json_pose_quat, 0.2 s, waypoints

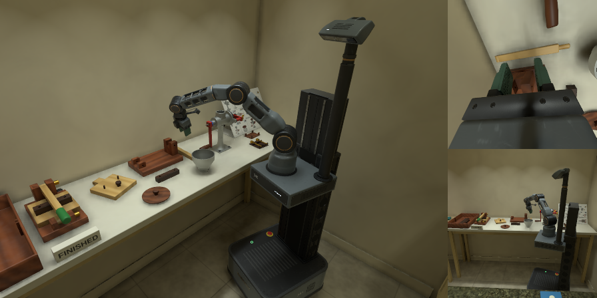R 394 -456 165, -29 -23 -93, -19 96 -18, 42. Base. Camera 908 857 745, -45 -77 -44, -87 50 2
{"arm": {"position": [0.394, -0.456, 0.165], "rotation": [0.157, 0.082, -0.978, 0.105], "gripper": 0.042}, "base": [0.000, 0.000, 0.000]}

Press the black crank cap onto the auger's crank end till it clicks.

{"arm": {"position": [0.394, -0.457, 0.165], "rotation": [0.156, 0.078, -0.979, 0.101]}, "base": [0.000, 0.000, 0.023]}
